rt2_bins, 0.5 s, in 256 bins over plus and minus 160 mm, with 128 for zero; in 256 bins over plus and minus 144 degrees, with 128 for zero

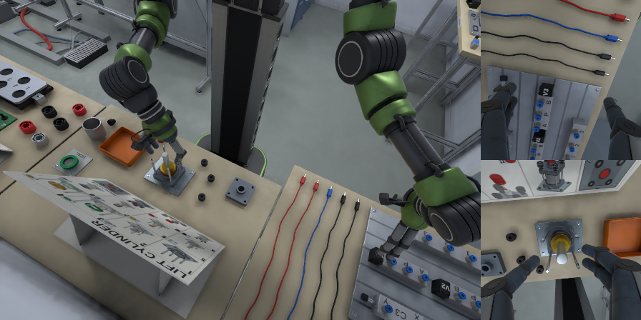R 472 -21 128, 0 -3 -100, -11 -99 3, 63, tips 0 -41 146, 12 40 147, -12 40 147. L 442 594 139, 0 0 -100, -100 0 0, 126, tips 0 75 145, 12 -74 147, -12 -74 147. Base. Camera 807 267 726, -56 -12 -82, -35 93 10

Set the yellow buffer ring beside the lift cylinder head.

0 128 128 91 128 128 128 127 128 128 128 128 128 128 128 128 128 128 128 128 128 128 128 0 128 128 128 128 128 128 128 128 128 128 128 128
